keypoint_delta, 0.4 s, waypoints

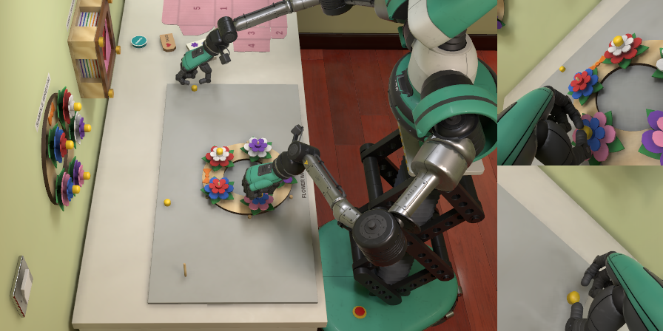R -135 1460 1541, -1 100 -2, -99 -1 -14, 15, tips 17 26 106, 17 68 108, 6 43 74, -10 40 66, -22 39 60. L 61 1424 1087, 0 100 0, 99 0 -10, 0, tips 18 -36 107, 19 -53 108, 6 -43 74, -10 -40 66, -21 -39 60. Base. Camera 1491, 2 77 64, 100 -2 0

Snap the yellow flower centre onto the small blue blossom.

R500500500504500501495500499t500500500i500500500m500500500r500500500l500500500 L501514500500500501500500501t500497500i500502500m500500499l500500500 B500500500
